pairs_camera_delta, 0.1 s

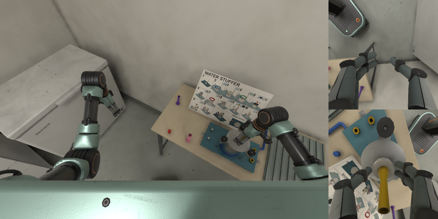R 415 150 708, 0 53 85, -82 48 -31, 51, tips 0 -35 146, 12 34 147, -12 34 146. L -284 6 734, 0 54 84, -77 -54 34, 30, tips 0 24 146, 12 -23 147, -12 -23 147. Base. Head 0 57. Camera 1654, 0 -54 -84

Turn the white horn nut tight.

R: position x=+0 y=-1 z=+1 rotation rx=-0.1 ry=-15.1 rz=-23.6 thumb thumb_x=+0 thumb_y=+0 thumb_z=+0 index index_x=+0 index_y=+0 index_z=+0 middle middle_x=+0 middle_y=+0 middle_z=+0 | L: position x=+0 y=+0 z=+0 grip=+1 thumb thumb_x=+0 thumb_y=+0 thumb_z=+0 index index_x=+0 index_y=+0 index_z=-1 middle middle_x=+0 middle_y=-1 middle_z=+0 | base forward=+0 left=+0 turn_left=+0.0
